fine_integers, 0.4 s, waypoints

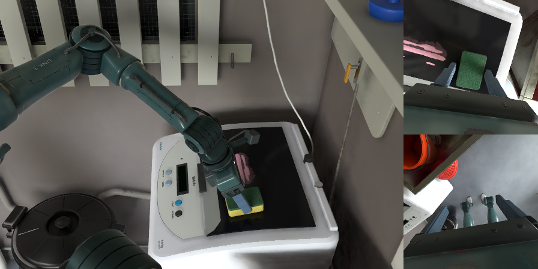R 481 1 1032, 0 0 -100, 0 -100 0, 110. L 472 515 828, 39 21 -90, 46 -89 0, 67. Camera 611 -163 1544, -26 74 -62, 94 34 1
48052,131,103205,31413,-33,2,11000,47226,51508,82775,-28676,-7012,-6728,6680

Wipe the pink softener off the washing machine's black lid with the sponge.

48055,127,103204,31414,-36,-2,11000,47380,51668,81774,-28673,-7004,-6752,6680
